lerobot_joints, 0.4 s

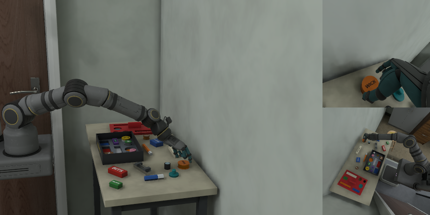R joints 30 63 34 64 100 -34 -75, 700 -146 42, 35 20 -91, 50 -86 0, 40, tips 12 3 104, 12 76 105, 5 36 62. Torso joints 509. Base. Camera 222 -1632 703, 24 93 -28, 97 -24 1
{"j1.pos": 29.8, "j2.pos": 62.5, "j3.pos": 34.3, "j4.pos": 64.3, "j5.pos": 99.8, "j6.pos": -34.4, "j7.pos": -74.7, "grip.pos": 50, "thumb_x.pos": 12.2, "thumb_y.pos": 3.2, "thumb_z.pos": 104.2, "index_x.pos": 12.1, "index_y.pos": 75.7, "index_z.pos": 105.2, "middle_x.pos": 5.4, "middle_y.pos": 36.4, "middle_z.pos": 62.1, "t1.pos": 509.4, "forward.pos": 0.0, "left.pos": 0.0, "turn_left.pos": 0.0}

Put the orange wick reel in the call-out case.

{"j1.pos": 28.8, "j2.pos": 64.8, "j3.pos": 32.6, "j4.pos": 63.6, "j5.pos": 97.6, "j6.pos": -32.8, "j7.pos": -72.0, "grip.pos": 50, "thumb_x.pos": 12.4, "thumb_y.pos": 2.9, "thumb_z.pos": 104.2, "index_x.pos": 12.2, "index_y.pos": 75.9, "index_z.pos": 105.2, "middle_x.pos": 5.4, "middle_y.pos": 36.9, "middle_z.pos": 61.9, "t1.pos": 509.4, "forward.pos": 0.0, "left.pos": 0.0, "turn_left.pos": 0.0}
